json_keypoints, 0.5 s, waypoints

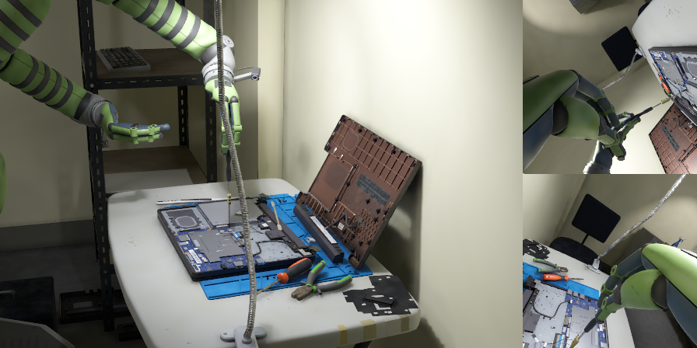R 651 -336 193, -7 -35 -93, -14 -92 36, 1, tips 17 33 147, 24 48 142, 6 50 141. L 532 -168 200, 90 -43 0, 43 90 1, 26, tips 15 -20 147, 23 -62 144, 7 -62 144. Camera 354 -1687 597, 25 92 -31, 97 -26 0
{"right": {"points": [659.3, -293.6, 305.2, 652.7, -326.0, 189.4, 649.8, -345.2, 196.7], "thumb": [17.4, 33.2, 146.5], "index": [24.1, 48.0, 141.7], "middle": [5.7, 50.0, 140.9]}, "left": {"points": [423.5, -116.0, 200.6, 541.8, -146.9, 200.6, 521.7, -188.8, 200.3], "thumb": [15.0, -20.4, 146.6], "index": [22.7, -61.7, 143.9], "middle": [6.7, -62.1, 143.8]}}

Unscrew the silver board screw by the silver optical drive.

{"right": {"points": [637.8, -293.8, 299.2, 644.9, -325.8, 183.3, 650.2, -343.8, 190.4], "thumb": [17.4, 47.2, 145.3], "index": [21.0, 37.9, 136.8], "middle": [5.7, 43.2, 138.0]}, "left": {"points": [423.7, -116.4, 200.7, 542.0, -147.1, 200.7, 521.8, -189.2, 200.4], "thumb": [15.2, -19.7, 146.3], "middle": [6.6, -61.6, 143.8]}}
